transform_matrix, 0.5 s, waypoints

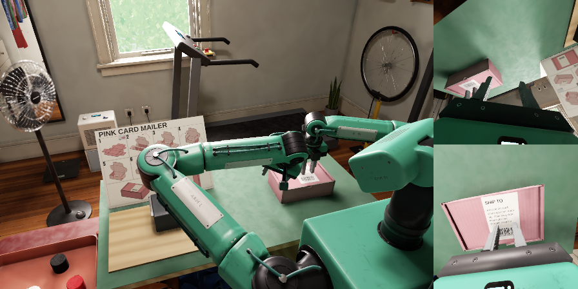R 585 -147 94, 1 0 -100, -4 -100 0, 28. L 488 49 189, 50 -4 -86, 53 80 28, 60. Base. Camera -248 456 844, 81 -23 -54, -28 -96 -2
right matrix: 0.999 -0.043 0.007 0.585 -0.043 -0.999 -0.003 -0.147 0.007 0.003 -1.000 0.094; gripper: 0.028
left matrix: -0.679 0.535 0.503 0.488 0.600 0.799 -0.039 0.049 -0.423 0.275 -0.863 0.189; gripper: 0.060
base: 0.000 0.000 0.000

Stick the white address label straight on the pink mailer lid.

right matrix: 0.999 -0.043 0.005 0.560 -0.043 -0.999 -0.002 -0.145 0.005 0.002 -1.000 0.073
left matrix: -0.679 0.534 0.504 0.488 0.600 0.799 -0.039 0.049 -0.423 0.276 -0.863 0.189
